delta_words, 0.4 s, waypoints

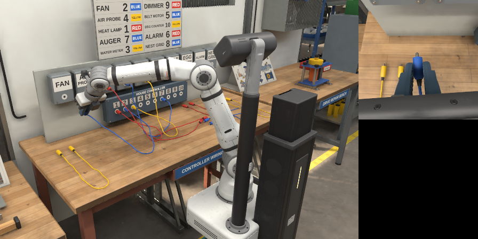R -389 492 1199, -47 77 44, 69 0 73, 15. Base. Camera 661, 0 40 92, 100 -1 0

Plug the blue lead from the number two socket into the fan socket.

R left 52 up 47 away 10 cw 5 close 15
